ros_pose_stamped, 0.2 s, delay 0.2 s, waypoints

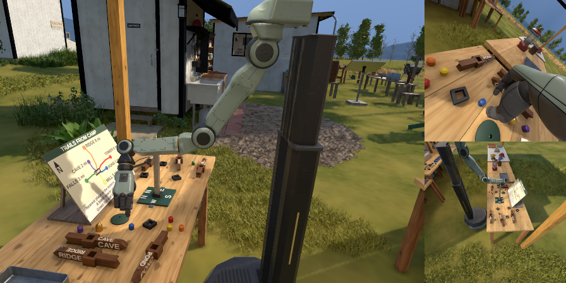R 599 107 86, 0 3 -100, -6 100 3, 20, tips 19 29 149, 20 83 150, 8 52 90, -13 48 80. Base. Camera 326 1083 740, -6 -94 -33, -100 5 5
pose: {position: {x: 0.5988, y: 0.1068, z: 0.0858}, orientation: {x: 0.032, y: -0.999, z: -0.016, w: 0.001}}
gripper: {position: 0.0195}
thumb: {thumb_x: 0.0195, thumb_y: 0.0290, thumb_z: 0.1485}
index: {index_x: 0.0203, index_y: 0.0830, index_z: 0.1496}
middle: {middle_x: 0.0083, middle_y: 0.0523, middle_z: 0.0901}
ring: {ring_x: -0.0133, ring_y: 0.0485, ring_z: 0.0797}
base: {forward: 0.0000, left: 0.0000, turn_left: 0.000}

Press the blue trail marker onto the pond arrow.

pose: {position: {x: 0.5989, y: 0.1066, z: 0.0860}, orientation: {x: 0.026, y: -1.000, z: -0.018, w: 0.002}}
gripper: {position: 0.0199}
thumb: {thumb_x: 0.0191, thumb_y: 0.0297, thumb_z: 0.1482}
index: {index_x: 0.0195, index_y: 0.0835, index_z: 0.1498}
middle: {middle_x: 0.0082, middle_y: 0.0524, middle_z: 0.0895}
ring: {ring_x: -0.0134, ring_y: 0.0488, ring_z: 0.0794}
